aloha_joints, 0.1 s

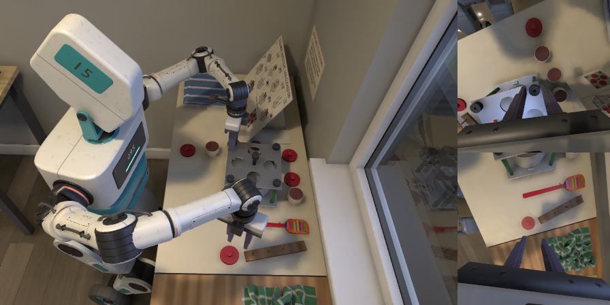R joints 127 17 -125 77 -50 80 145, 520 -120 193, 0 0 -100, 98 -17 0, 40. L joints 91 60 -74 113 98 -105 -124, 405 276 150, 0 0 -100, -2 100 0, 39. Torso joints 253. Base. Camera 559 -570 1172, -12 61 -78, 97 25 5
[1.596, 1.045, -1.295, 1.978, 1.704, -1.839, -2.164, 0.31, 2.218, 0.305, -2.182, 1.339, -0.877, 1.400, 2.524, 0.31, 0.253, 0.000, 0.000, 0.000]

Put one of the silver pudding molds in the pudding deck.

[1.596, 1.045, -1.295, 1.978, 1.704, -1.839, -2.168, 0.31, 2.218, 0.305, -2.182, 1.339, -0.877, 1.400, 2.524, 0.31, 0.253, 0.000, 0.000, 0.000]
